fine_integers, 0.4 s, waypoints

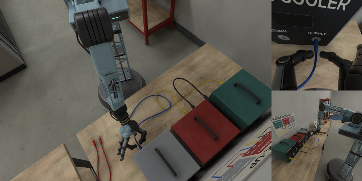R 844 87 938, 67 20 -71, 35 -93 8, 16, tips 0 -21 157, 30 124 157, 0 19 160, -30 125 156. Base. Camera 1019 142 1952, -47 1 -88, 22 97 -11
84374,8651,93782,-27931,-5562,-11580,1614,0,-2089,15750,3034,12391,15720,0,1854,16001,-3034,12531,15641,0,0,0

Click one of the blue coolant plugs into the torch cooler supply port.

84277,8732,93649,-27934,-5559,-11573,648,0,-1590,15754,3034,12418,15667,0,1329,16000,-3034,12466,15710,-3,0,0
